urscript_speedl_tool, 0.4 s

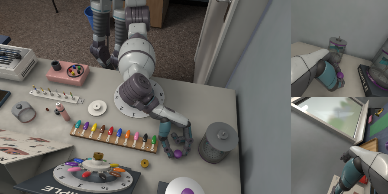R -653 310 613, 26 -5 -97, -96 13 -26, 119, tips 21 -14 152, 30 130 154, 6 130 155. L 105 642 245, 11 70 -71, -99 0 -14, 13, tips 21 -34 153, 23 -81 155, 9 -54 93. Base. Camera 670, 0 81 59, 100 0 0

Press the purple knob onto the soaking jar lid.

speedl(in_tool([0.000, 0.000, 0.000, 0.00, 0.00, 0.00]), a=5) # right
rq_move(0) # right
set_thumb([0.000, 0.000, 0.000]) # right
set_index([0.000, 0.000, 0.000]) # right
set_middle([0.000, 0.000, 0.000]) # right
speedl(in_tool([0.015, 0.000, -0.017, 0.00, 0.00, 0.00]), a=5) # left
rq_move(255) # left
set_thumb([0.004, -0.039, -0.011]) # left
set_index([0.008, 0.041, -0.014]) # left
set_middle([0.000, 0.001, -0.015]) # left
set_base([0.000, 0.000, 0.000])
